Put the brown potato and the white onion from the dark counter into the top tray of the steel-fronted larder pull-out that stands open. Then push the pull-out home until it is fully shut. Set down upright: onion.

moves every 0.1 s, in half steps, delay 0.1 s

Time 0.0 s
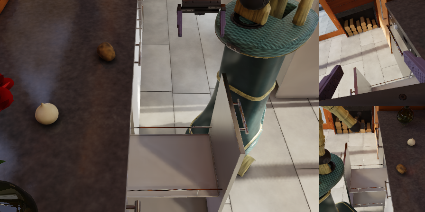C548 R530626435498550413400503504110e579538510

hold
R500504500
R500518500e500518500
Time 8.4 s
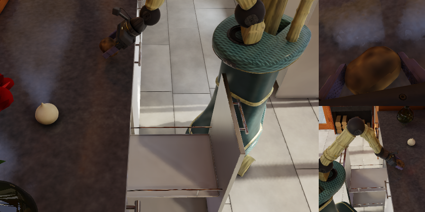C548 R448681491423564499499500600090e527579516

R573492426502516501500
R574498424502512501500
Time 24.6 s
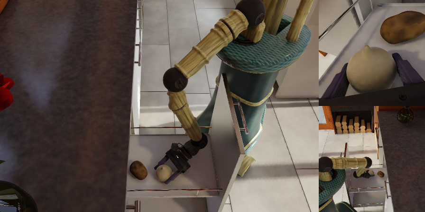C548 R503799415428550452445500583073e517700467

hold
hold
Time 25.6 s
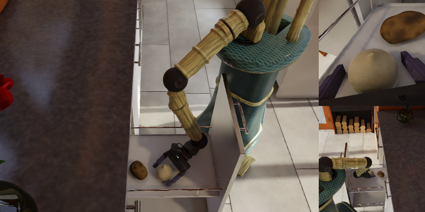C548 R503799415428550452445500583101e517700467

hold
hold
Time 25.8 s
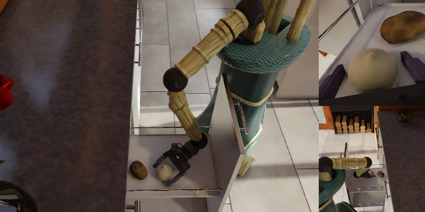C548 R503799415428550452445500583101e517700467

hold
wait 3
R502482501
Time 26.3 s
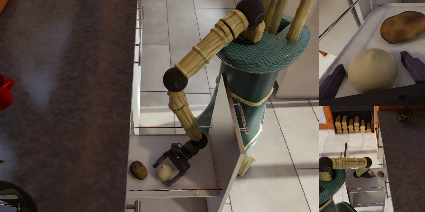C548 R503799415428550452445500583101e517700467

R503460504
R505434504e475448492
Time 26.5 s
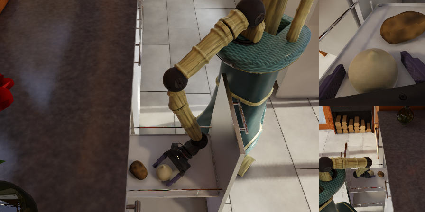C548 R503797415428550452445500583101e517699467

R509416504500500500494
R507400503504500502500
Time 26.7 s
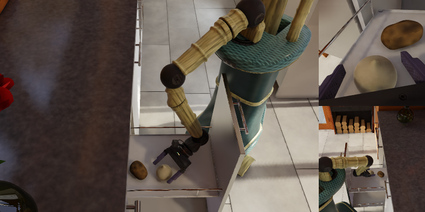C548 R503791416428550452445500583101e514694467

R504394502505500503494
R499394497507498503500e479408488
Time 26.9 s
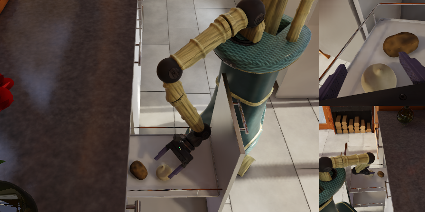C548 R505780416428550452445499583095e510685466

R497392496509498504494
R498390495511498505500
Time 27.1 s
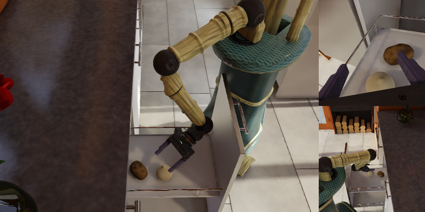C548 R505769416428551453444497583089e507675465

R495392496511500505494
R496392494511500505500
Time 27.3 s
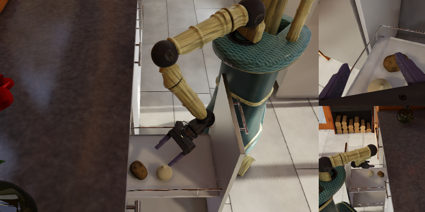C548 R504757416427551455444492582083e506664465

R498394495509498504494e502394501
R495392496509498504500
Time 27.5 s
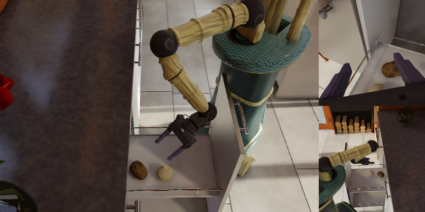C548 R504745415426552457444488582077e505653465

R495392496509500504494
R495392496511500505500
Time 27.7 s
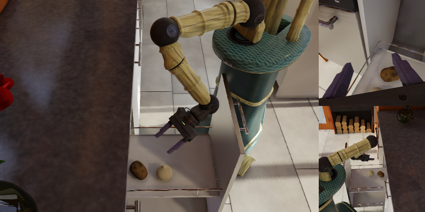C548 R504733414426552458443484581071e506641465

R500392496511498505494
R507394494511498505500
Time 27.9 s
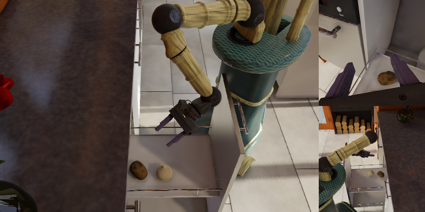C548 R503724414425553459443481580065e508630467

R518396491511500505494
R539406488513500506500
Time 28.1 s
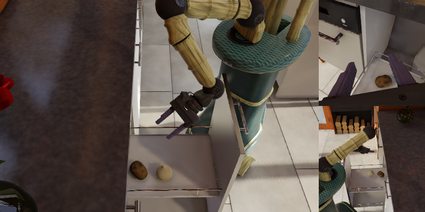C548 R504710414425553461443476579059e511618469

R560418486515498505494
R579440487515498505500
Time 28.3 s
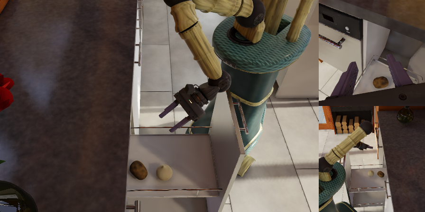C548 R508699412423553464443471577053e516608469

R594460485513500506494
R602480482511500505500
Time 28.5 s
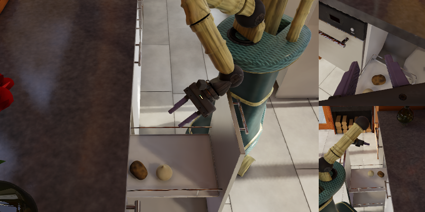C548 R516692411423554466443466575047e523602466

R603494483511498505494
R604502485511498505500
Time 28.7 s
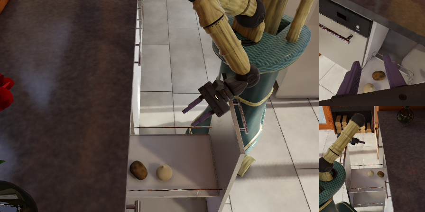C548 R527690409422554468444462573041e530601459

R607502484509500504494
R607502484510500502500
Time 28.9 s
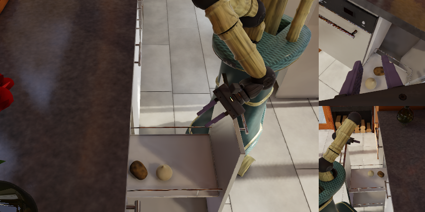C548 R539690407421554470444458571035e537602451

R605504484512498503494
R605504484511498505500e600504448
